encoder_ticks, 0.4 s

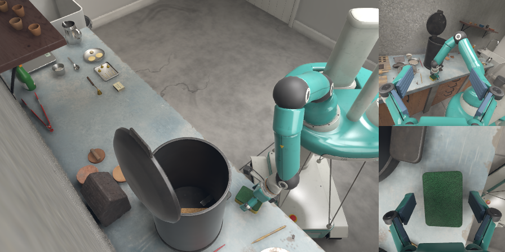R joints 27 38 122 -84 41 -3, 357 -434 26, -12 -37 -92, -81 57 -12, 91. L joints 9 -7 115 67 85 84, 357 101 547, 10 -99 -7, -96 -12 24, 96. Torso joints 593. Camera 837 -645 1094, -61 -1 -79, 0 100 -1
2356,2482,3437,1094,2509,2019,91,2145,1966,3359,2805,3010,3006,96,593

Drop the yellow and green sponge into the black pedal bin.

2356,2483,3434,1096,2510,2016,44,2144,1966,3359,2805,3009,3007,96,593
